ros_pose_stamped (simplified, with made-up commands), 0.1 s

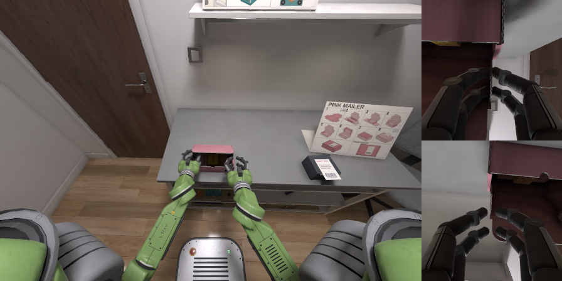R 442 -111 159, 92 0 -39, -4 100 -9, 11, tips 18 -14 146, 18 13 146, -18 13 146, -18 -12 146. L 514 92 117, 92 -3 -38, 3 100 0, 0, tips 18 5 145, 18 -7 145, -18 -7 146, -18 5 145. Base. Head 0 50. Camera 107 -1 712, 64 0 -77, 0 -100 0
right_pose: {position: {x: 0.4416, y: -0.1108, z: 0.1591}, orientation: {x: -0.039, y: 0.834, z: -0.027, w: 0.550}}
right_gripper: {position: 0.0106}
right_thumb: {thumb_x: 0.0182, thumb_y: -0.0135, thumb_z: 0.1462}
right_index: {index_x: 0.0184, index_y: 0.0131, index_z: 0.1464}
right_middle: {middle_x: -0.0184, middle_y: 0.0135, middle_z: 0.1463}
right_ring: {ring_x: -0.0184, ring_y: -0.0123, ring_z: 0.1465}
left_pose: {position: {x: 0.5139, y: 0.0923, z: 0.1166}, orientation: {x: 0.013, y: 0.830, z: -0.008, w: 0.557}}
left_gripper: {position: 0.0000}
left_thumb: {thumb_x: 0.0181, thumb_y: 0.0052, thumb_z: 0.1453}
left_index: {index_x: 0.0184, index_y: -0.0075, index_z: 0.1453}
left_middle: {middle_x: -0.0184, middle_y: -0.0075, middle_z: 0.1460}
left_ring: {ring_x: -0.0184, ring_y: 0.0052, ring_z: 0.1453}
base: {forward: 0.0000, left: 0.0000, turn_left: 0.000}
head: {pan: -0.001, tilt: 0.873}

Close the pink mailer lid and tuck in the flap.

right_pose: {position: {x: 0.4281, y: -0.1015, z: 0.1927}, orientation: {x: -0.131, y: 0.839, z: -0.062, w: 0.525}}
right_gripper: {position: 0.0024}
right_thumb: {thumb_x: 0.0182, thumb_y: -0.0095, thumb_z: 0.1462}
right_index: {index_x: 0.0184, index_y: 0.0081, index_z: 0.1464}
right_middle: {middle_x: -0.0184, middle_y: 0.0095, middle_z: 0.1463}
right_ring: {ring_x: -0.0184, ring_y: -0.0073, ring_z: 0.1465}
left_pose: {position: {x: 0.5142, y: 0.0924, z: 0.1169}, orientation: {x: 0.012, y: 0.830, z: -0.009, w: 0.558}}
left_thumb: {thumb_x: 0.0181, thumb_y: -0.0141, thumb_z: 0.1339}
left_index: {index_x: 0.0184, index_y: 0.0195, index_z: 0.1287}
left_middle: {middle_x: -0.0184, middle_y: 0.0231, middle_z: 0.1266}
left_ring: {ring_x: -0.0184, ring_y: -0.0221, ring_z: 0.1279}
